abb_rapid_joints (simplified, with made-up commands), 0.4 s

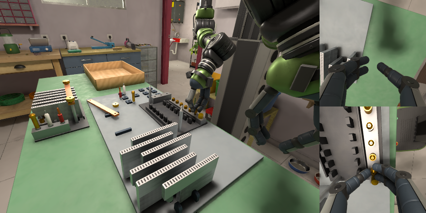R joints -55 7 82 -38 -65 -116, 406 125 69, 5 0 -100, -100 0 -5, 4, tips 0 -12 145, 12 8 146, -12 10 146. L joints 16 14 91 -40 -97 -104, 523 418 179, 0 0 -100, -16 99 0, 16, tips 0 17 145, 12 -16 146, -12 -16 146. Torso joints 824. Base. Camera 804 479 348, -48 -74 -47, -85 53 2
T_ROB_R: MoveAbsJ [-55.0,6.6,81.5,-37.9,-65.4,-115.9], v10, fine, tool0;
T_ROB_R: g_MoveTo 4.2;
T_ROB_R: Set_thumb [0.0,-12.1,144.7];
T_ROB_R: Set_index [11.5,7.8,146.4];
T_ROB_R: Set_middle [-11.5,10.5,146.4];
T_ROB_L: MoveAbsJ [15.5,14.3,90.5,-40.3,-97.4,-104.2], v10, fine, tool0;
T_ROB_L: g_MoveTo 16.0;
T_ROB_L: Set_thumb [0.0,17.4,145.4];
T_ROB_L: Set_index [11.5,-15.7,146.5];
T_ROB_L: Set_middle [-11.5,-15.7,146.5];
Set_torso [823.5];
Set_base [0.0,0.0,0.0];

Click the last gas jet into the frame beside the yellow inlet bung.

T_ROB_R: MoveAbsJ [-55.0,6.7,80.3,-38.2,-64.4,-115.1], v20, fine, tool0;
T_ROB_R: g_MoveTo 0.0;
T_ROB_R: Set_thumb [0.0,-4.6,141.3];
T_ROB_R: Set_index [11.5,2.4,144.0];
T_ROB_R: Set_middle [-11.5,3.9,143.6];
T_ROB_L: g_MoveTo 16.2;
T_ROB_L: Set_thumb [0.0,17.1,145.6];
T_ROB_L: Set_index [11.5,-16.1,146.6];
T_ROB_L: Set_middle [-11.5,-16.1,146.6];
